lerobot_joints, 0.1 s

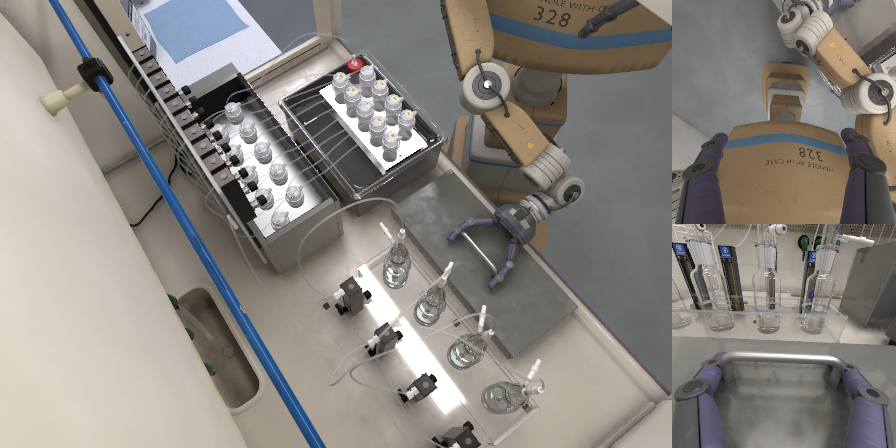R joints 63 -14 -90 40 -30 -98 -131, 566 -147 53, 68 -68 -28, -71 -71 1, 112, tips 0 -71 146, 0 58 147. L joints 161 -6 -135 77 25 93 -14, 264 23 406, -20 -1 -98, 11 -99 -1, 126, tips 0 75 146, 0 -74 147. Torso joints 549. Camera 934 -304 1016, -38 -14 -92, -19 98 -7
{"right_j1.pos": 62.7, "right_j2.pos": -14.3, "right_j3.pos": -90.1, "right_j4.pos": 40.0, "right_j5.pos": -29.8, "right_j6.pos": -98.3, "right_j7.pos": -131.3, "right_grip.pos": 89, "right_thumb_x.pos": 0.0, "right_thumb_y.pos": -70.6, "right_thumb_z.pos": 146.0, "right_index_x.pos": 0.0, "right_index_y.pos": 58.3, "right_index_z.pos": 146.8, "left_j1.pos": 161.4, "left_j2.pos": -6.0, "left_j3.pos": -135.1, "left_j4.pos": 77.0, "left_j5.pos": 24.8, "left_j6.pos": 92.8, "left_j7.pos": -13.6, "left_grip.pos": 100, "left_thumb_x.pos": 0.0, "left_thumb_y.pos": 74.6, "left_thumb_z.pos": 146.0, "left_index_x.pos": 0.0, "left_index_y.pos": -74.1, "left_index_z.pos": 146.5, "t1.pos": 549.1}

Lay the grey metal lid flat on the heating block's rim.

{"right_j1.pos": 62.7, "right_j2.pos": -14.2, "right_j3.pos": -90.1, "right_j4.pos": 40.1, "right_j5.pos": -29.8, "right_j6.pos": -98.3, "right_j7.pos": -131.2, "right_grip.pos": 40, "right_thumb_x.pos": 0.0, "right_thumb_y.pos": -35.1, "right_thumb_z.pos": 148.0, "right_index_x.pos": 0.0, "right_index_y.pos": 13.7, "right_index_z.pos": 141.8, "left_j1.pos": 161.4, "left_j2.pos": -6.0, "left_j3.pos": -135.1, "left_j4.pos": 77.0, "left_j5.pos": 24.8, "left_j6.pos": 92.8, "left_j7.pos": -13.6, "left_grip.pos": 100, "left_thumb_x.pos": 0.0, "left_thumb_y.pos": 74.6, "left_thumb_z.pos": 146.0, "left_index_x.pos": 0.0, "left_index_y.pos": -74.1, "left_index_z.pos": 146.5, "t1.pos": 549.1}
